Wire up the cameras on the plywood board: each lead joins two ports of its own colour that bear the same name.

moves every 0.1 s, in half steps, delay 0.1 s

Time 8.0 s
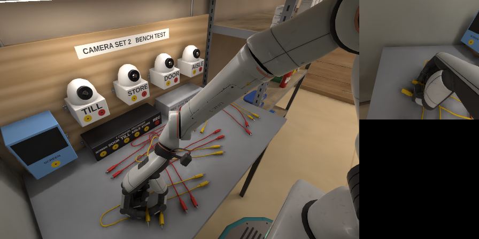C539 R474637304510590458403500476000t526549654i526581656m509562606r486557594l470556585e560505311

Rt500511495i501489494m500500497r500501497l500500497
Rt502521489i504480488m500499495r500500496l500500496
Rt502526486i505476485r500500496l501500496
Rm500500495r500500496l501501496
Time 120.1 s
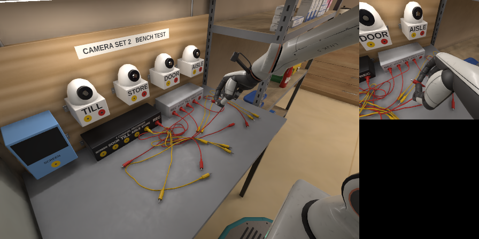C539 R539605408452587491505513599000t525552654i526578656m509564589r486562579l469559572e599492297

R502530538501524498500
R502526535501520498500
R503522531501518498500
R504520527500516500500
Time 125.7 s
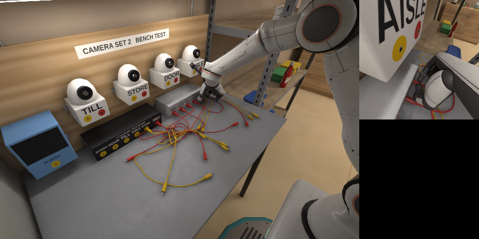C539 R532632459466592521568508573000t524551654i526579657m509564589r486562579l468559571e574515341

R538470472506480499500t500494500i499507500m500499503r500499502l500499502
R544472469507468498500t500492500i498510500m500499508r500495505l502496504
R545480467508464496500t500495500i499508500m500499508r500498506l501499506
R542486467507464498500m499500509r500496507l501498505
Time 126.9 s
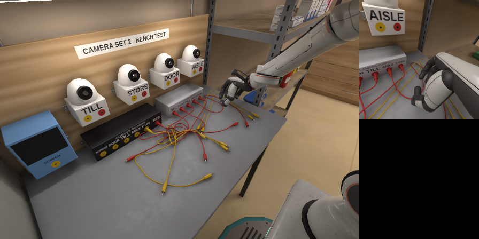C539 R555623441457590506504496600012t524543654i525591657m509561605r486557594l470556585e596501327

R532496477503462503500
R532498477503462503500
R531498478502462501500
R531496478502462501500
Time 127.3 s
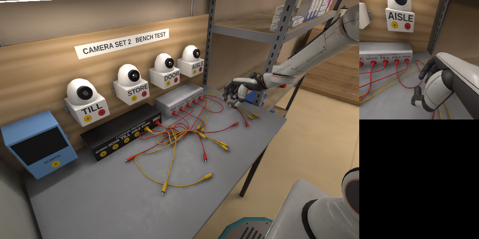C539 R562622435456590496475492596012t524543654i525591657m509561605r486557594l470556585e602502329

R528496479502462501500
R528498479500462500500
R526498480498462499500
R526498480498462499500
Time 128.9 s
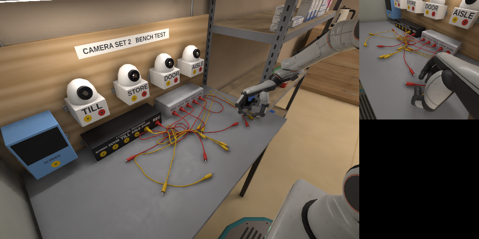C539 R584629414487590458405500530012t524543654i525591657m509561605r486557594l470556585e612518350

hold
R497498497
R495498496
hold
hold
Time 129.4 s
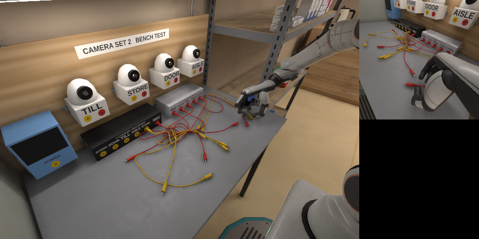C539 R584629414487590458405500530012t524543654i525591657m509561605r486557594l470556585e611518350

hold
R495508488
R491516477
R487518471
R489516476
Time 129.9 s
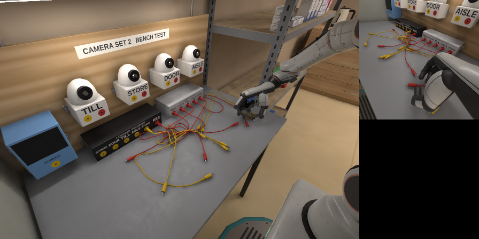C539 R583631412487590458405500530012t524543654i525591657m509561605r486557594l470556585e611517349

R494518485
R498520493
R500520497
R500516497
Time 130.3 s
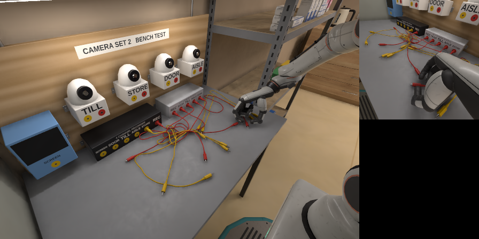C539 R581635409487590458405500530012t524543654i525591657m509561605r486557594l470556585e610517349

R501508498
hold
hold
Rt500500501
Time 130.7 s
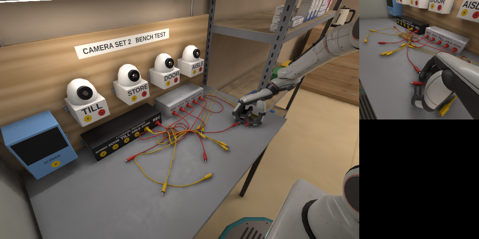C539 R581637409487590458405500530012t524543654i525591656m509561605r486557594l470556585e611518350

R500502497
R500506497
R500508497
Ri499500501
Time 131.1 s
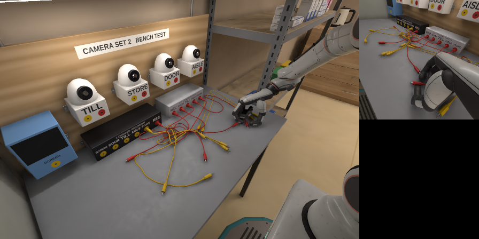C539 R581637409487590459405500530012t525543654i525590656m509561605r486557594l470556585e611518350

hold
R500506497499500502500
hold
hold
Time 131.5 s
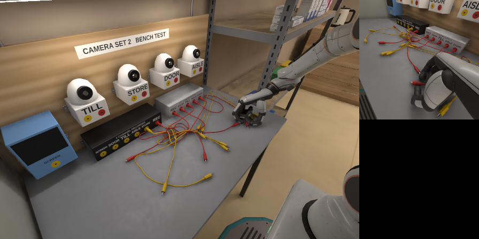C539 R581637409487590459405500530012t525543654i525590656m509561605r486557594l470556585e611518350

Rt499504501i500496501
Rt499504500
Rt499504500i500495500
Rt499503500i500495500
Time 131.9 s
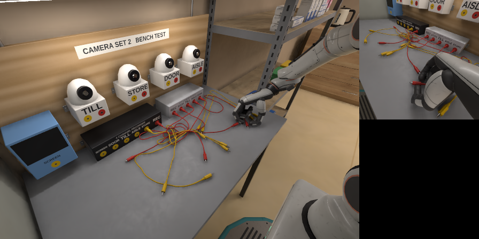C539 R581637409487590458405500530007t525546654i525587656m509561605r486557594l470556585e611518350

hold
Rt499503501i500496501
Ri501496501
Rt499503500i501495500
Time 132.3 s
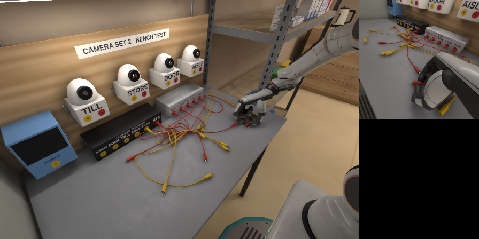C539 R581637409487590458405500530002t526548654i526582656m509561605r486557594l470556585e611518350

Rt499504500i501495500
Rt499502499i500497499
Rt500512495i502489494m500500497r500501497l500500497
Rt502521489i504480487m500499495r500500496l501500496
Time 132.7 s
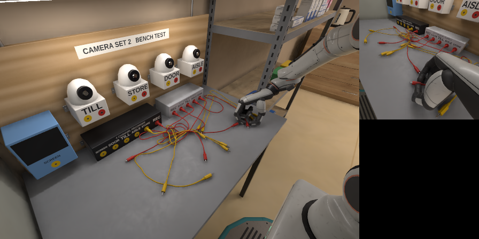C539 R581637409487590458405500530000t526549654i526579657m509561605r486557594l470556585e611518350

Rt502525487i504478485r500500496l501501496
Rt502526487i504478486m500500495r500500496l501501496
Rm500500495r500500496l501501496
Rm500500496r500501496
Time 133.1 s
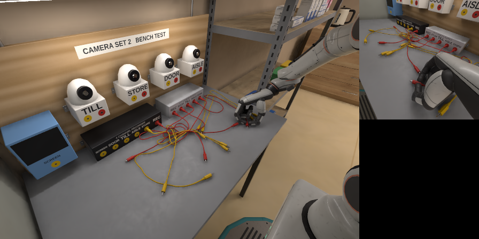C539 R581637409487590458405500530000t526551654i527577655m509561600r486557588l470556580e611518350

Rm500500496r500501496l500501497
R497500497m500500496r499501496l500501497
R497488497503498500500m500500496r499501496l500501497
R497470497506504499500t502525486m500501497l500501497
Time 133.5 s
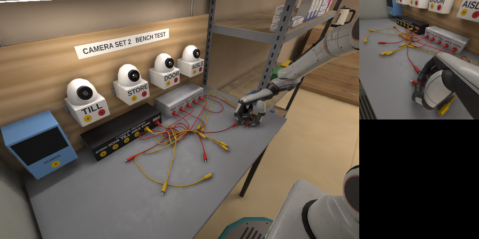C539 R581637409487590458405500530000t526552654i527577656m509561594r486558583l470558575e611518350

R497454500507514501500t502522488i504479488m500501497r500502497
R497442503510524500500t501518490i503483490m500501497r500501497l500501498
R496438502512532502500t500513493i502487493m500501497r500502497l500501498
R496434502513536503500t501515492i503486492m500502498r499502499
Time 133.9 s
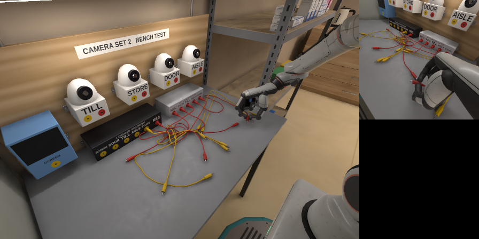C539 R580627410482592466409498542000t526552654i526577656m509562589r486559579l469559572e610511342

R495436503513536503500t501518490i503484490
R495440503513534500500t502520489i504481489m500501501l500500501
R493442502513536500500t502523487i502479486
R493442502513536503500t503525485i502477484
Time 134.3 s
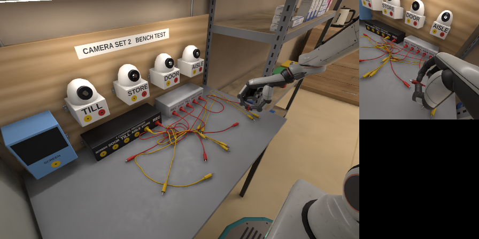C539 R579614412473595482424491565000t525552654i528577656m509564588r485561578l468560571e608500325

R493442505515536504500
R493442505513534503500
R492444504513534503500
R491444505515534504500
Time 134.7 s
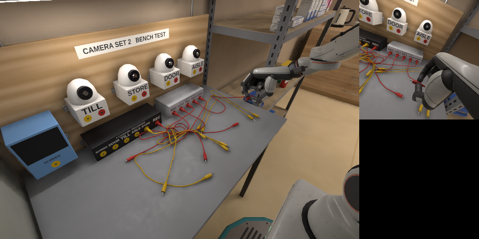C539 R577603414469595497442483580000t525552654i526577656m509564589r485561579l468560572e605494307

R491442505515534504500
R489440507515536507500
R489442507515534507500
R488440508514534509500
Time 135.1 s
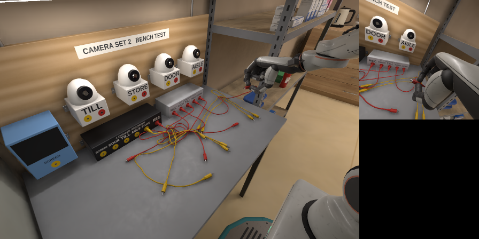C539 R575588417466592519470470591000t525552654i526577656m509564589r485561579l468560572e601492288

R486438511512534510500
R483438514510532513500
R479436519510532516500
R472442528507534516500
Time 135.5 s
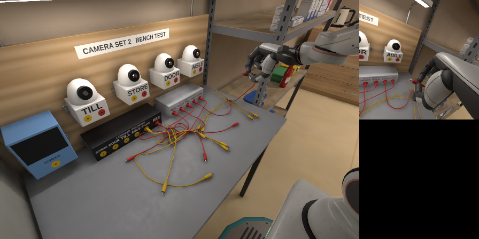C539 R571574421465587535496461592000t525552654i526577656m509564589r485561579l468560572e601493275

R460458537500532518500
R453480544493530518500
R452508546487530515500
R453528544483530514500
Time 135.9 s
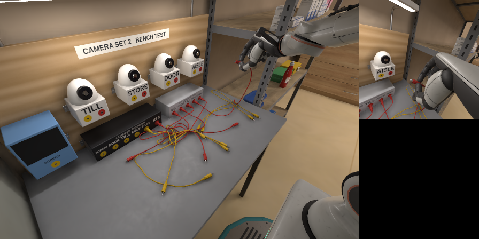C539 R562568429463583542524465590000t525552654i526577656m509564589r485561579l468560572e604493276

R457536543481530513500
R457542543481530510500
R457546543481530508500
R453548544481530508500
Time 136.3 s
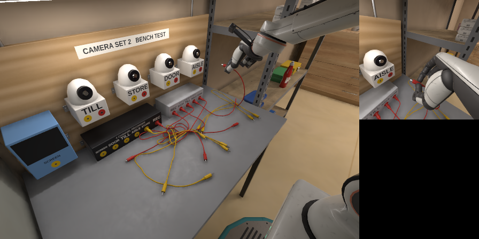C539 R553577439464585538547482586000t525552654i526577656m509564589r485561579l468560572e600492293

R449550546481532508500
R445546551484530507500
R442538556488524508500
R451524548492516506500
